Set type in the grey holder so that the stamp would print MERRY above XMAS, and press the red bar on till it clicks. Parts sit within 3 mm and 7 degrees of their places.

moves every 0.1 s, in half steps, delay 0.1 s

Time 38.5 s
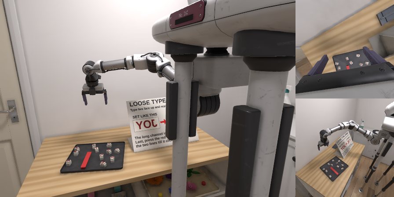C514 R419577528500596528600500503110e508514499

hold
hold
hold
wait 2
R499520494500506500460e495516505
R499542486498514500460e492534512
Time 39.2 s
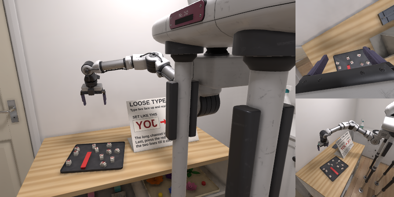C514 R418577527499596529600500503110e508514498

R501572473496524499460e486544511
R505590464496532501460
R520600445498534500460
R538596430498534500460
R555582416500528500460
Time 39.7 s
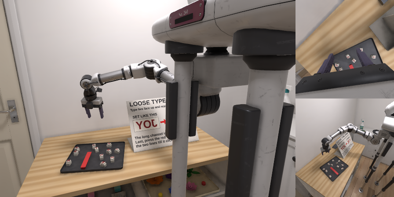C514 R419595519505596526598500481070e505523501

R567568412500522500500
R573566411500518500500
R575568414502516498500
R583560423509512496500
R588548436513506493500
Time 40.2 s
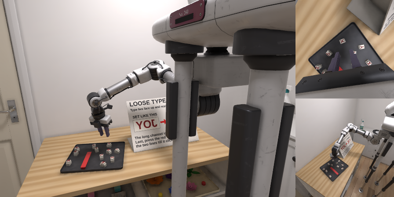C514 R438616495511596527592500461030e511525504

R572542460513502493500
R550542482509500494500
R524532497
R508516500
R502504502
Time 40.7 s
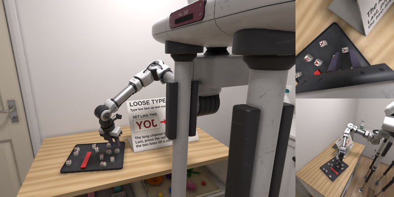C514 R452626488515593534592500460030e511525504

hold
hold
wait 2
R501512506
R505526513
R505532515500502500500
